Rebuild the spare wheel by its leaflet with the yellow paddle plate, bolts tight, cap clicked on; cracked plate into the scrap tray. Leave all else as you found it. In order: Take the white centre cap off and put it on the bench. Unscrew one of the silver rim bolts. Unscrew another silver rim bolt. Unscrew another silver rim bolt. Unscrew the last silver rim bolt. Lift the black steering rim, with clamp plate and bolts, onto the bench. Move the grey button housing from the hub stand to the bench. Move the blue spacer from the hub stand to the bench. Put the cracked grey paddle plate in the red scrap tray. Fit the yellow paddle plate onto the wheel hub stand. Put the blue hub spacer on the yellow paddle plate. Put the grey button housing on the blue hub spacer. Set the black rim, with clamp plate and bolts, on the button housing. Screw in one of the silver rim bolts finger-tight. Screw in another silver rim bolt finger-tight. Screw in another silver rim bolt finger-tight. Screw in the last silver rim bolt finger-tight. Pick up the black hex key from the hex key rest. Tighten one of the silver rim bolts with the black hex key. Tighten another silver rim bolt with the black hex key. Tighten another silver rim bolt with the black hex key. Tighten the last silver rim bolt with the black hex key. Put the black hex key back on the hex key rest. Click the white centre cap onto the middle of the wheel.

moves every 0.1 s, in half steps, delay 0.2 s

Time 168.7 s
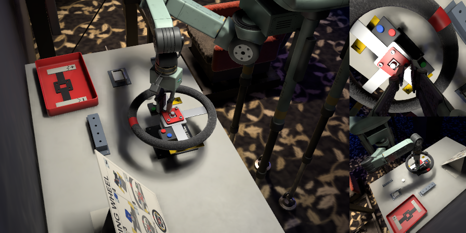C546 R502715472501600500409501542015e491669561

R505502485
R518502511
R521500532
R506502533
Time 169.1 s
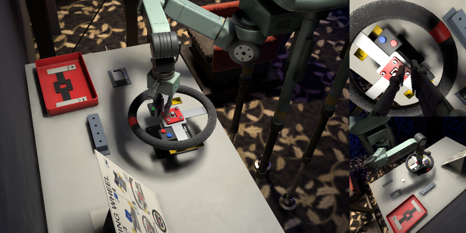C546 R502715469500600500410500543013e491668558

R488502519
R476500489
R475500466
R483502461
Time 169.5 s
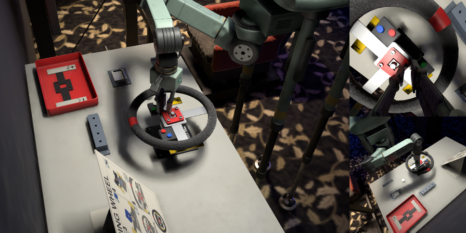C546 R502715473501600500409500542015e491668561

R504502480
R518500511
R520500531
R504500531
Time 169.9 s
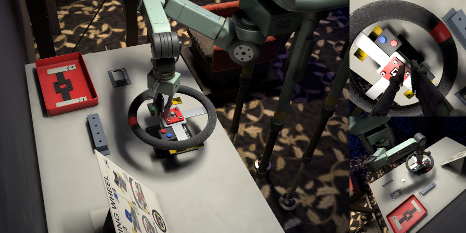C546 R502715469499600500410500543014e491667558

R486500518
R478500488
R476502468
R486502467e492502467
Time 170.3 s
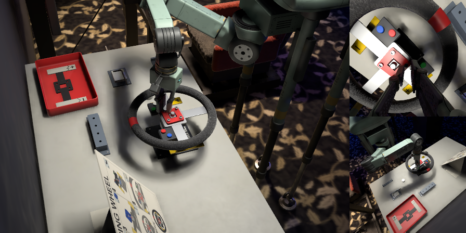C546 R502715472500600500409500542015e491668561

R502502482
R511500503
R513498518
R506498516
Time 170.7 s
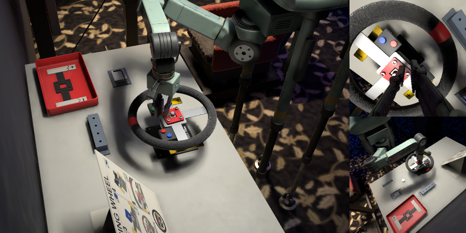C546 R501715468500600500410500543013e490668557

hold
R500500500
hold
R500498500
R500482500500506500500
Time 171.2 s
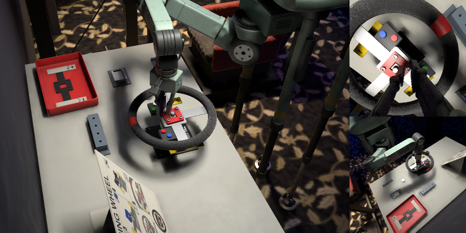C546 R502715470500600500410500543013e491668559

R503470500500514500500
R510474502500540500500
R518486502500570500500e506488500
R524496505501592499500e496506498
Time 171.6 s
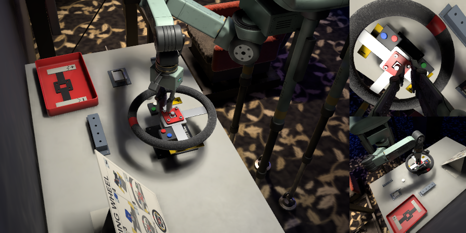C546 R503710470499600500417500556013e493664559

R525500504500602497500e501498501
R528500504500606500500e503496503
R528500507500608500500e500502500
R524502505500598500500e500500500
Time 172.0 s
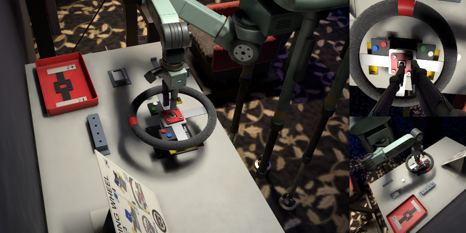C546 R509710471500600500477500597013e493664559

R520504504500584500500e494510497
R515510502500558500500e493514495
R508518500501532499500
R503522500501514499500
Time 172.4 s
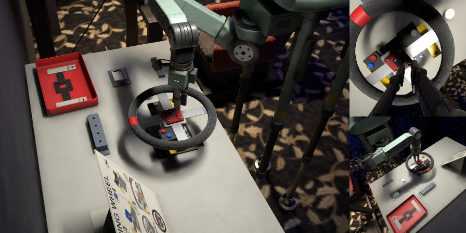C546 R513711472499600500537500593013e492665559

R501522501
R500514500
hold
hold
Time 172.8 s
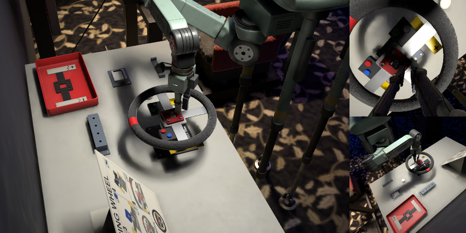C546 R514715472500600500543500590013e492666559

hold
R504500510
R503500519
R485500522
R468500527
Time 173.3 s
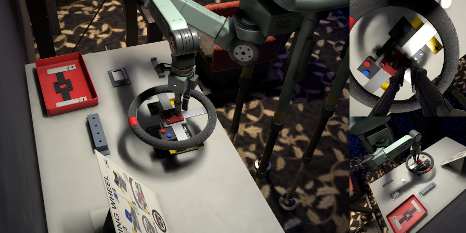C546 R514715473500600500543500590015e492666561

R465500515
R485500495
R512500481
R532500479
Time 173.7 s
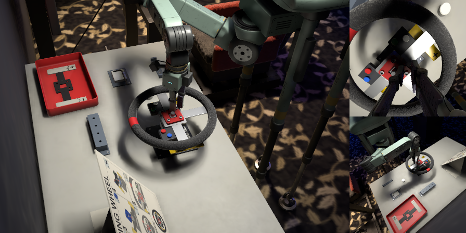C546 R509715475500600500543500590013e492668563

R534500496
R518500514e499506514
R489500524e499516528
R468500527
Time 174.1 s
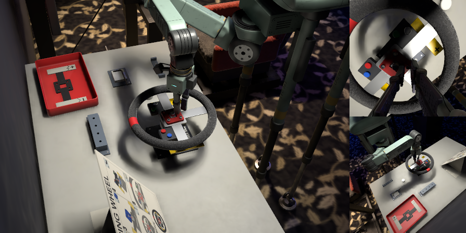C546 R514715473499600500543500590014e492666560

R468498516
R483498496
R511498482
R532500479500500500500
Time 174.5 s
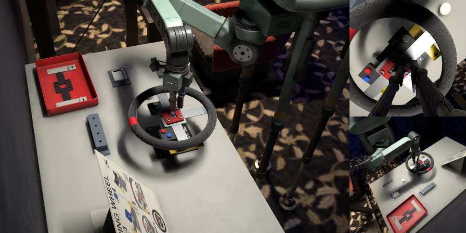C546 R509715475500600500543500590013e492668563

R531502496
R516500515
R488500525
R468500527
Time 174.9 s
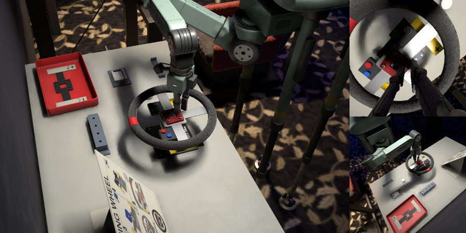C546 R514715473500600500542500591013e492666560

R470500514
R485500495
R512500481
R531500480e496492471
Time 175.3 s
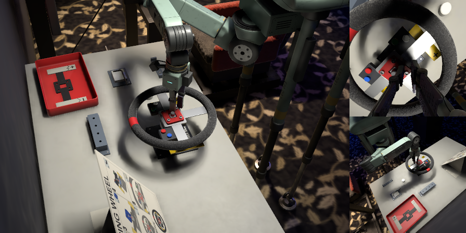C546 R509715475500600499543501590013e492668563

R531500496e498498489
R518500514
R489500524
R469500526
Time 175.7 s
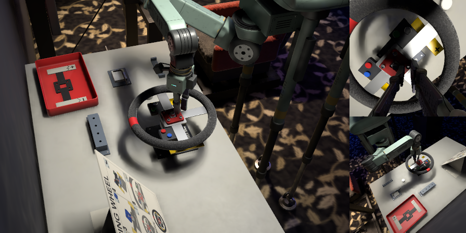C546 R514715473500600500543500591014e492667561

R470500514
R483500496
R511500482
R531500480
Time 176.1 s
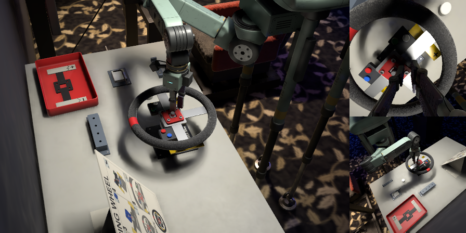C546 R509715475500600499543501590013e492668563

R531500496
R516500515
R489500524
R468500527
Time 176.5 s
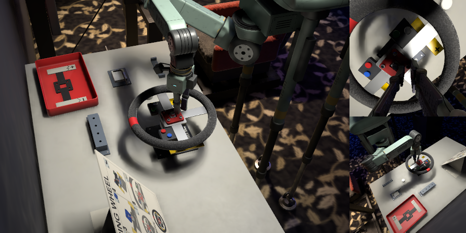C546 R514715473500600500542500591014e492666561

R470500514
R485500495e495506488
R511500482e494498473
R531500480e497490473
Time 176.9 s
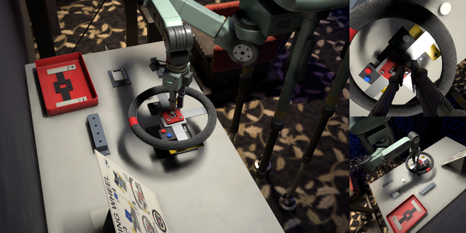C546 R509715475500600499543501590013e492668563

R531500496e500492489
R521500514
R489500524
R469500526
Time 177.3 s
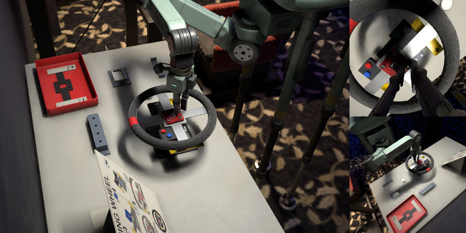C546 R514715473500600500543501590014e492667561

R467500514
R485500495
R511498482
R532500482
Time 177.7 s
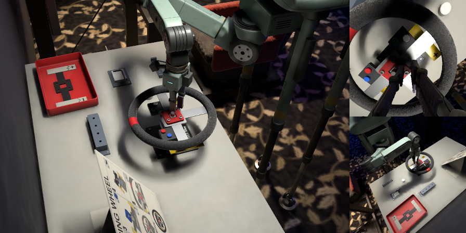C546 R509715475500600499543501591013e491669563

R531502496
R516502515
R488500525
R468500527
